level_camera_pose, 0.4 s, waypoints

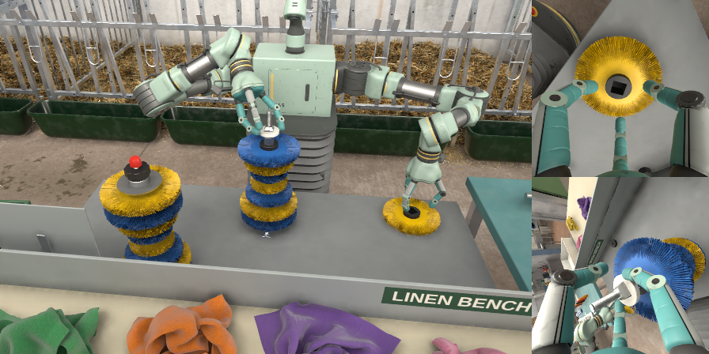R -17 484 927, 29 68 -67, 6 69 73, 51, tips 0 -28 147, 9 6 148, -54 30 149. L 445 738 949, 0 100 0, 94 0 -35, 73, tips 0 45 146, 38 -22 146, -39 -22 146. Base. Camera 807, 0 57 82, 100 0 0
R496621482529568433506569573051t500500500i500500500m500500500 L611685487500600500594500465073t500500500i500500500m500500500 B500500500

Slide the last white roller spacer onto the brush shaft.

R496628482529569433506568573050i498500499m501499500
